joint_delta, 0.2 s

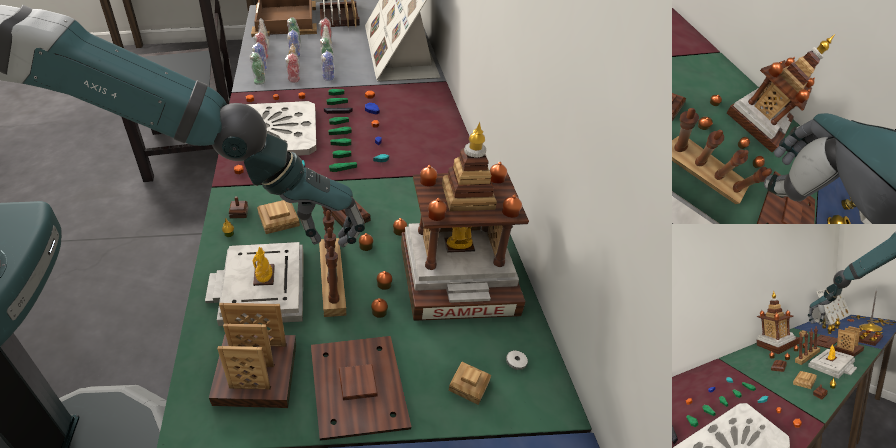R joints 0 24 97 22 0, 669 10 176, 0 0 -100, 100 -1 0, 27, tips 15 26 125, 23 67 125, 6 67 125. Torso joints 574. Base. Camera 685 -630 766, -1 75 -66, 100 -2 -4

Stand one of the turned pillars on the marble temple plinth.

R500505503492500501t500499500i500500500m500500500 B500500500
